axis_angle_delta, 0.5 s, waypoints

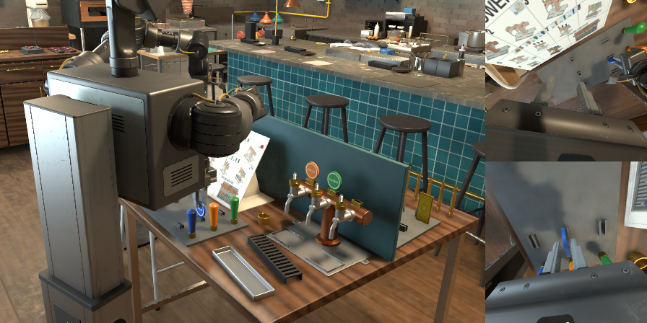R 442 113 79, 0 0 -100, 96 -29 0, 20. L 610 261 312, 0 0 -100, -86 -51 0, 44. Base. Camera -696 -880 817, 76 54 -36, 59 -81 2

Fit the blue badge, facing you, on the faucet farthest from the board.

right position: 0.0 0.0 -0.7; rotation: 0.32 -0.94 0.09 0.1; gripper: 0.0
left position: 0.0 0.0 0.0
base: 0.0 0.0 0.0
